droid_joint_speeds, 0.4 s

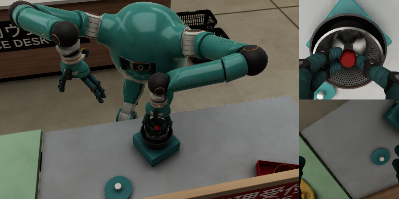R joints 154 59 -88 89 123 -100 -25, 493 -92 1030, 0 0 -100, 0 100 0, 126, tips 0 -75 146, 12 74 147, -12 74 147. L joints 145 75 -102 122 -71 76 162, 440 162 854, 1 -1 -100, -1 100 -1, 18, tips 0 18 146, 12 -17 147, -12 -17 147. Torso joints 310. Base. Camera 1041 297 1696, -65 -18 -74, -26 96 0

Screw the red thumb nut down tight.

[0.00, 0.00, 0.00, 0.00, 0.00, 0.00, 0.00, 0.00, 0.000, 0.000, 0.000, 0.000, 0.000, 0.000, 0.000, 0.000, 0.000, -0.14, 0.00, 0.17, -0.02, -0.04, 0.09, -1.91, 1.00, 0.000, -0.042, -0.020, 0.000, 0.034, -0.015, 0.000, 0.035, -0.013, -0.001, 0.000, 0.000, 0.000]
